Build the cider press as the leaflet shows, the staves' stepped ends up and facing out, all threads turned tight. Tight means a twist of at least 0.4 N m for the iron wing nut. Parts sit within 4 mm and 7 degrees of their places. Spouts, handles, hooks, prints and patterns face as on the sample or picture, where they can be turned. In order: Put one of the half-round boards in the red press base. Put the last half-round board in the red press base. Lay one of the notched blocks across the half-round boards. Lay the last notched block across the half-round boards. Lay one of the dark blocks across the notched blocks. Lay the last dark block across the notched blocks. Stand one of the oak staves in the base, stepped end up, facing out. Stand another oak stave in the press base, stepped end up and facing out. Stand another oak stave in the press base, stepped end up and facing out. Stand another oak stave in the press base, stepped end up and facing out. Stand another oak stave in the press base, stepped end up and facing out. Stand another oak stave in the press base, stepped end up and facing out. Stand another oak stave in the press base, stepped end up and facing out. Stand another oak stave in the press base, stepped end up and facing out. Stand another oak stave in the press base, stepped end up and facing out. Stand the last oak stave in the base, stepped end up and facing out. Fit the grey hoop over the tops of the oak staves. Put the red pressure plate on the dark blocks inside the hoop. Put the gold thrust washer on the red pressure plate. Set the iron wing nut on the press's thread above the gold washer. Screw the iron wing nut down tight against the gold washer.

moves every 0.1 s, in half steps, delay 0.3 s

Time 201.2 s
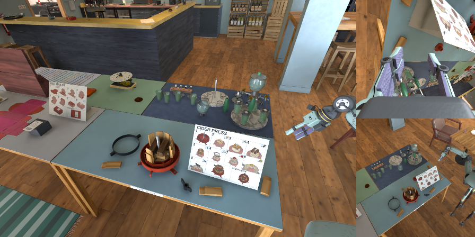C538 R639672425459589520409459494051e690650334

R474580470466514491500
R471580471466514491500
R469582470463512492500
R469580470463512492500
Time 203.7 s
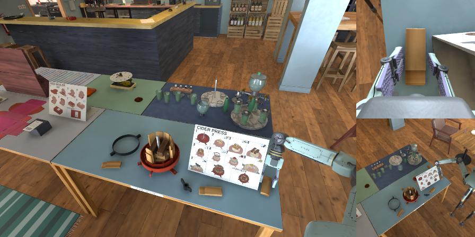C538 R616734403474582449411500545051e677666358

R500502500500500500460
R500502500500500500460
R500500500500500500490
R500500500500500500490
R500500500500500500490
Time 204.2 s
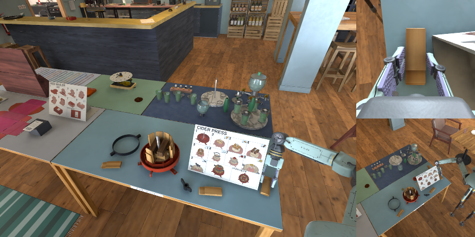C538 R616734403474582449411500545042e677666358

hold
hold
hold
R505480491506500501500
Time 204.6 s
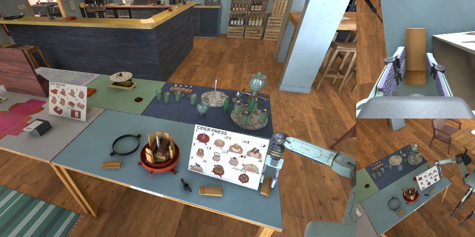C538 R616734403474582449411500545041e677666358

R511460481512498503500
R519452457523496504500
R515458437530492509500
R488458430533490508500e558474411
R457458439532488505500e539494439
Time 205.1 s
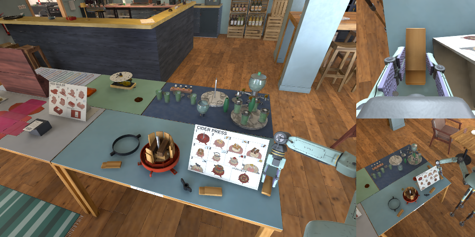C538 R618729400474585454410496544041e683660350

R427460454529486501500e509488477
R409464469524488498500e489496514
R396466479523490497500e473498542
R397470489521490496500e463506557
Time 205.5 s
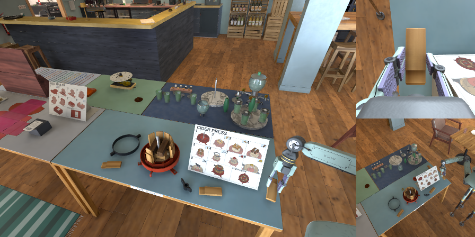C538 R613720386473593475408482534041e691655336

R393472496521490496500e448498567
R394476502521492496500e438502572
R391478507521492496500e425496574
R391482514521492496500e415502575
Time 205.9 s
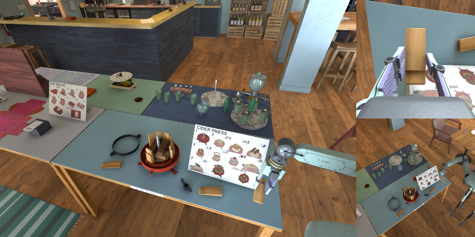C538 R591713382478597489405481523041e682655348

R392482521521492496500e409492567
R393486527523494497500e403496561
R395488531523496497500e402504555
R395490535523494497500e398500546
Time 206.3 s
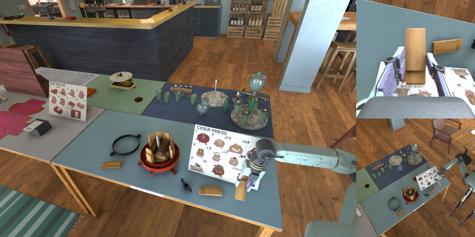C538 R564708385482598504403482513041e664654364

R396492538525494497500e394508541
R396494538525496497500e394504532
R397494539524498496500e394488518
R398492542525498497500e391500514
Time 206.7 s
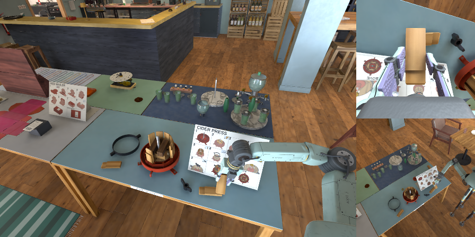C538 R544705391484597518402483506041e641655374

R399490540525498497500e393514511
R397492539525498494500e388506500
R398490537526500492500e388496489
R396488538527500493500e387494479
